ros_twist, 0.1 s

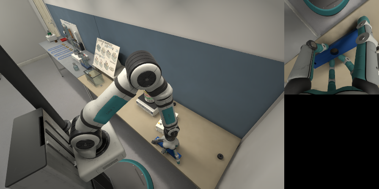R 428 -118 816, 0 0 -100, 98 21 0, 39, tips 0 -28 146, 97 -32 141, 15 23 146, -15 23 146, -95 -31 142. Base. Camera 139 -397 1696, 33 64 -69, 85 -53 -9

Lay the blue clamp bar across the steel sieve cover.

twist: {linear: {x: 0.001, y: -0.003, z: 0.029}, angular: {x: 0.00, y: 0.00, z: 0.00}}
gripper: {position: 0.025}
thumb: {thumb_x: 0.000, thumb_y: 0.000, thumb_z: 0.000}
index: {index_x: -0.020, index_y: 0.003, index_z: 0.005}
middle: {middle_x: 0.000, middle_y: 0.000, middle_z: 0.000}
ring: {ring_x: 0.000, ring_y: 0.000, ring_z: 0.000}
little: {little_x: 0.021, little_y: 0.007, little_z: 0.010}
cmd_vel: {linear: {x: 0.000, y: 0.000}, angular: {z: 0.00}}
